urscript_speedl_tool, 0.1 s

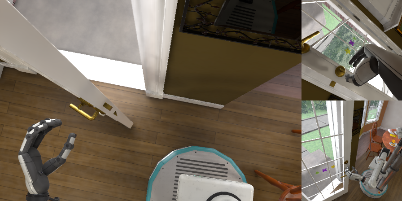R -289 914 40, 65 0 76, -76 1 65, 43, tips 21 34 177, 30 98 178, 6 99 178, -18 100 173, -39 102 155. Camera 2076, -1 99 15, 100 1 0

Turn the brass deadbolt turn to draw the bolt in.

speedl(in_tool([0.026, 0.023, 0.146, 0.00, 0.00, 0.00]), a=5)
rq_move(189)
set_thumb([0.000, 0.014, 0.000])
set_index([0.000, -0.024, 0.000])
set_middle([0.000, -0.024, 0.000])
set_ring([0.000, -0.025, 0.000])
set_little([0.000, -0.024, 0.000])
